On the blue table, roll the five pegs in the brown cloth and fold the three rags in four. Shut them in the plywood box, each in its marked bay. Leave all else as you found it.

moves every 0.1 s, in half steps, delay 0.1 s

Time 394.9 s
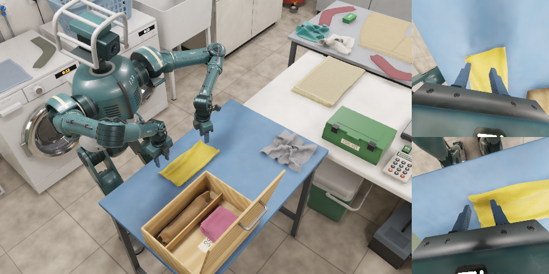C545 R442805511500600500567500575044e416704457 L488804546500600500539500408042e504735618

R512496508499500497500 L513498481500534500500
R512496508e505494510 L513496479500536500500
R512494508501500498503 L513496479500536500500
R512494508 L513496479498536499500
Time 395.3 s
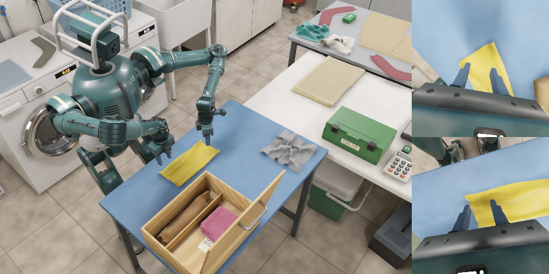C545 R444804513501600499567500574044e418703460 L491803542500600500514500401045e505734614

R512496508498500499500 L513496481498534499503
R512496508 L511496480500534500500
R514496509499500497500 L510498478502534501500
R513498511499500497500 L505498474502534501500
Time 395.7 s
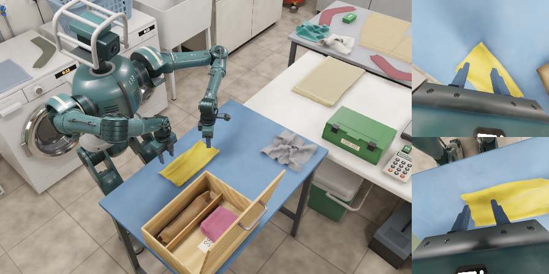C545 R446803515502600498567500574047e419703462 L494802538500600500489500401048e507734611

R516498514 L499498472501534503500
R518498515499500497500 L493500470501534504500
R518500515497500497503 L492502468502536505500
R518500515497500497500 L492502468502536505500e508496458
